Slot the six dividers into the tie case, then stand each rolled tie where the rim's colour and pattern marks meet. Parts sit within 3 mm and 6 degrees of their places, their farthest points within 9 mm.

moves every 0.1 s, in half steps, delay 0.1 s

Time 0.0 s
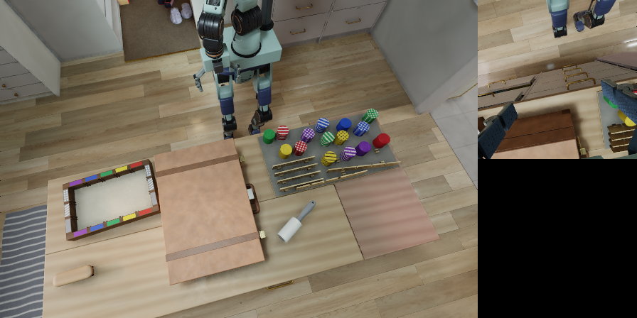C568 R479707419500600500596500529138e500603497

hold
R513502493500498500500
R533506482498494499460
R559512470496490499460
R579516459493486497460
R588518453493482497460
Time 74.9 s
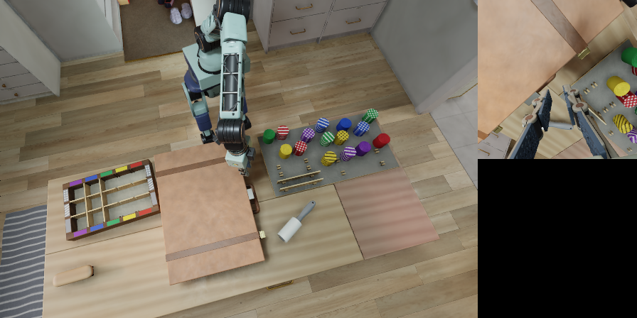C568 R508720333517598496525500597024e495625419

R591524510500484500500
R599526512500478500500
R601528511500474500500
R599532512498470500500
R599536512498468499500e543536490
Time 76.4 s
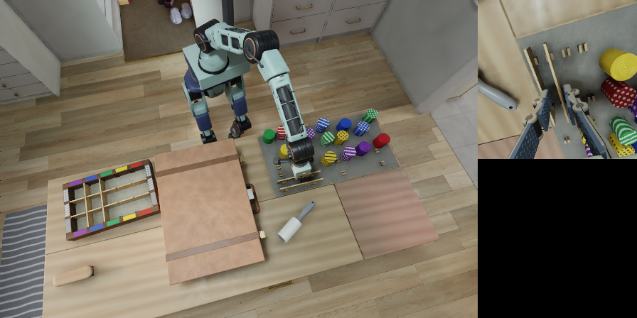C568 R562750338517598505476500597024e518649410

hold
hold
R511508502
R522516505
R524520507498498500500
R520518506
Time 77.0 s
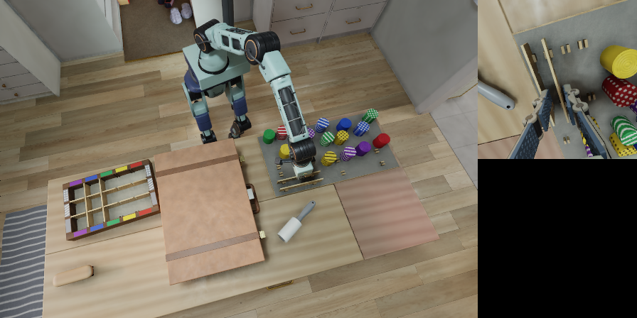C568 R565752339517598504476500597024e519650410

R515518505
R511520502
R506530501
R502536500
R500538500
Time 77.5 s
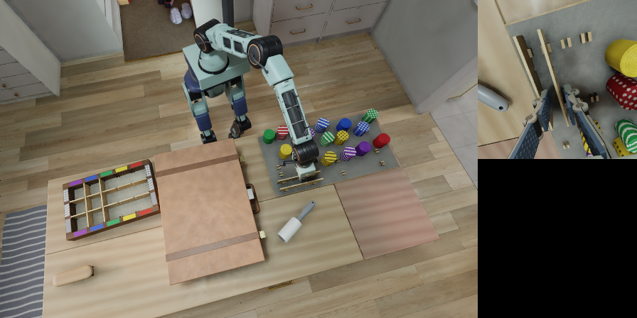C568 R568759340517599504475500597024e521654410

R500532500
R500522500
R498514499
R498506500
hold
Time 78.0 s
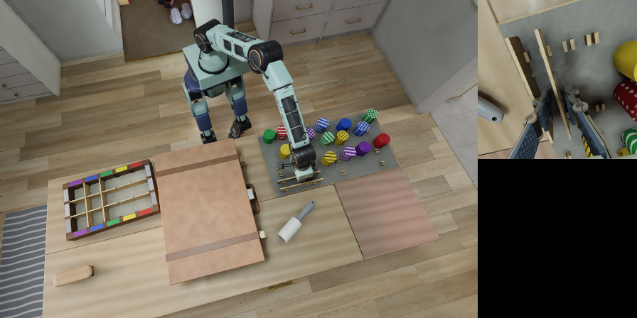C568 R568765339517599504475501597024e522658408

hold
hold
R500500500500500502476
hold
R500500500500500500500
R500500498
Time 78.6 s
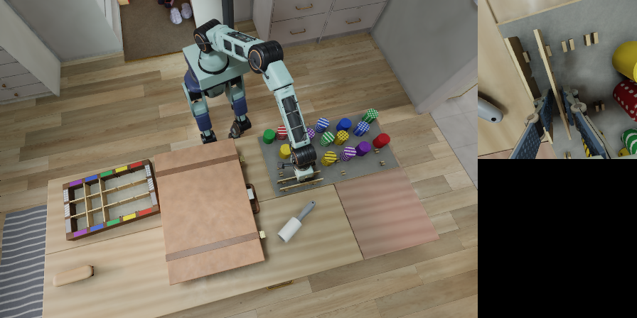C568 R568765340516599504475500597015e522658408

Re507502503
hold
R502496500
R500480500
R500456500
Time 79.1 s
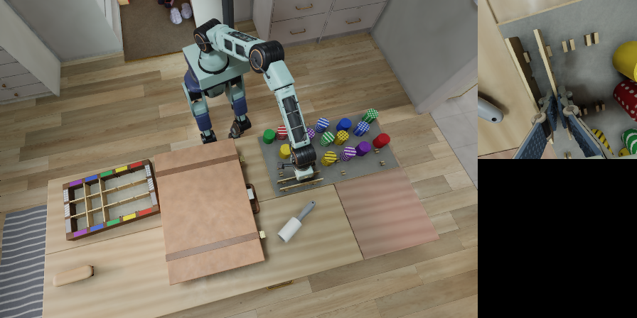C568 R568765340516599504475500597004e523658408

R500430500
R496414501
R477412499500506500500
R454416496500510500500
R435420495502512500500
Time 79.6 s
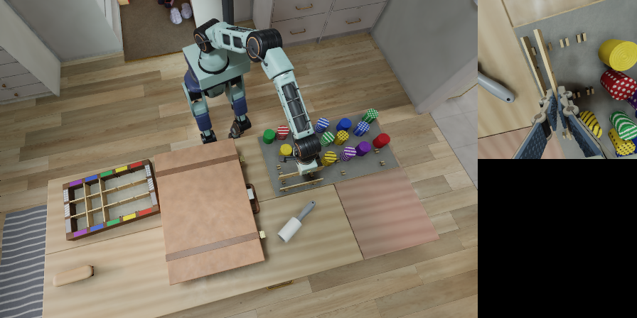C568 R566746339517599503477501597004e519648412

R426422492502514500500
R418430492502516501500e466454520
R416436493502516501500
R412440492500516502500
R407446491500516502500
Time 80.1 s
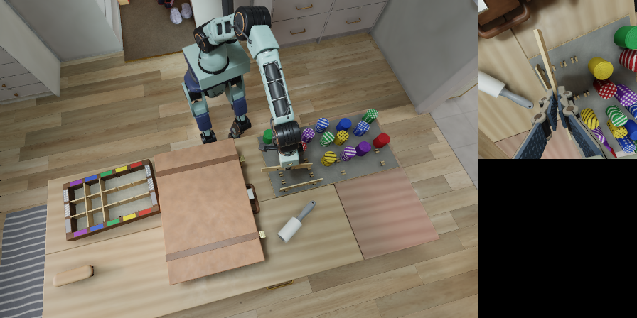C568 R545726338517598501491500600004e509633418

R404454492500518500500
R401464490500520500500
R397472489500522502500
R395478489502524501500e470486505
R394488487502526500500
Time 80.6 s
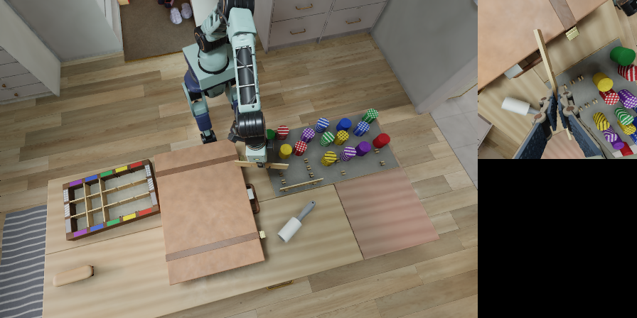C568 R518714336517599498509501600004e497624422

R394494487500526500500
R395496489500526502500
R391498488500528502500
R394500487500528500500
R393500488500530500500
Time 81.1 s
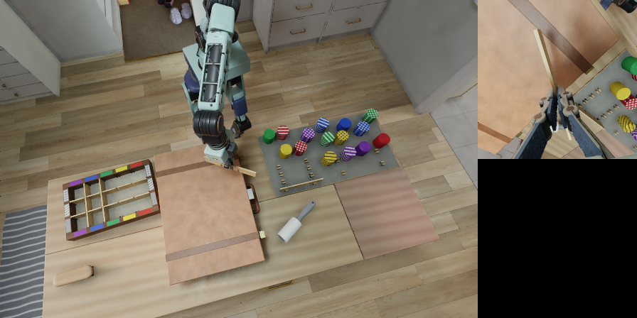C568 R489712333516599494534500594004e488622421

R394500487500530502500e478506485
R394500487500530502500e479508482
R394500487500528502500e473510480
R391498488498528500500e466512477
R391498488498528500500
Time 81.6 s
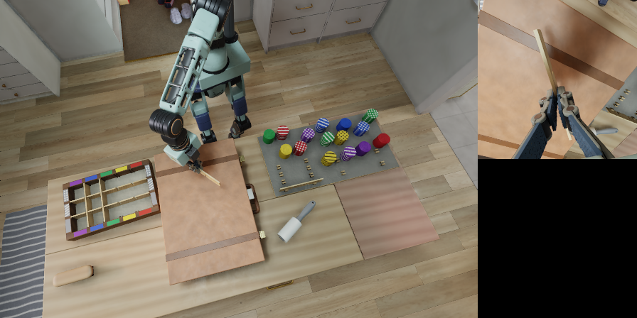C568 R459712330514599491559500581004e480623417

R394500487500528500500
R394504487500526500500
R393508488500524502500
R395514489499524502500
R395522489498524500500
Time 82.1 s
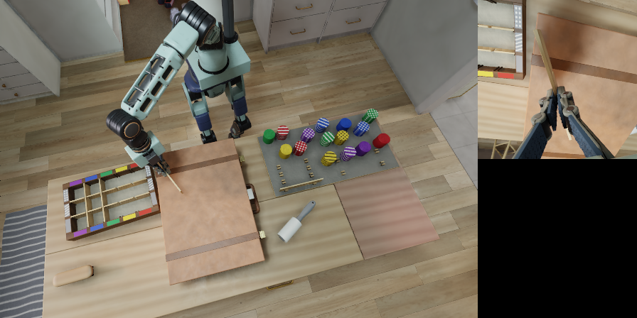C568 R429712327511599488577499563004e468629409

R397532491500522500500e451544466
R404542492500518500500
R409554490499518502500
R412564492499518502500
R421572494498516500500
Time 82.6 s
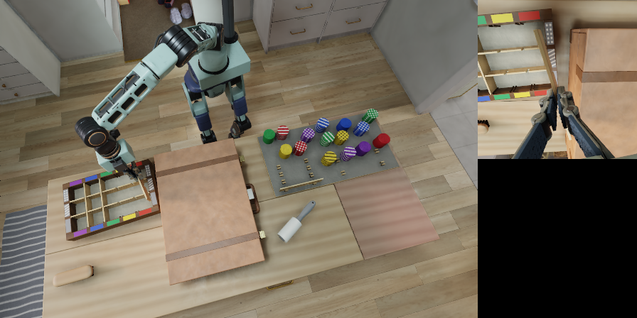C568 R402723325508599486588499547004e453641400

R427580494498514500500
R441584495498514500500
R456584496499512502500
R475568498500508502500
R492550500500506500500e497528488
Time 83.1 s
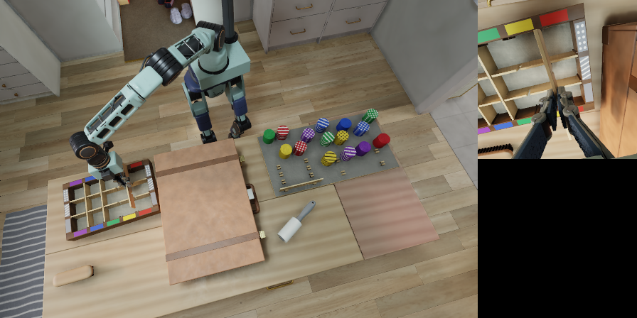C568 R383745324506599484594500535004e440656395

R498526500
hold
hold
hold
R502504500
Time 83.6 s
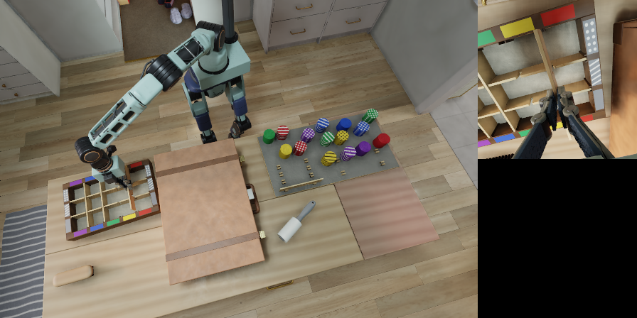C568 R382751324506599484595500532004e440660394

R502510500499500502500
R502514500
R500516500
R500524500
R498530500
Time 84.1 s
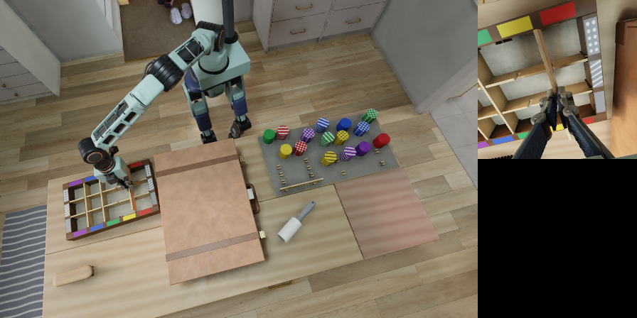C568 R383754324505599483595501532004e440661393

R500536500
R500544500
R500544500
R500536502
R500522502
